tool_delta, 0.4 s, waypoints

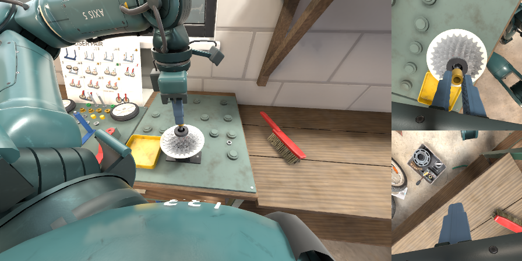R 406 196 49, 0 100 0, -84 0 55, 0. L -41 210 261, 0 100 0, 6 0 -100, 17. Base. Head 33 45. Camera 390, 0 71 71, 100 0 0

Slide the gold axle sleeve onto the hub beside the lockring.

L500501505500500500491 B500500500 E499500
